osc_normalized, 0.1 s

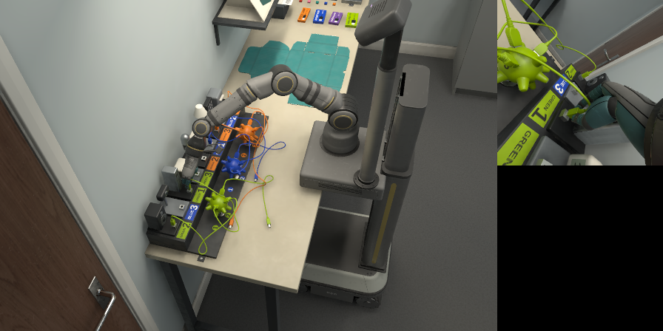R 539 344 118, 19 9 -98, 11 99 11, 0, tips 9 33 103, 13 51 105, 6 38 52. Base. Camera -45 1292 1491, 22 -60 -77, -96 -27 -7

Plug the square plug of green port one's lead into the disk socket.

[0.003, -0.003, -0.004, 0.000, 0.000, 0.000, 1.00, 0.000, 0.000, 0.000, 0.000, 0.000, 0.000, 0.000, 0.000, 0.000, 0.000, 0.000, 0.000]
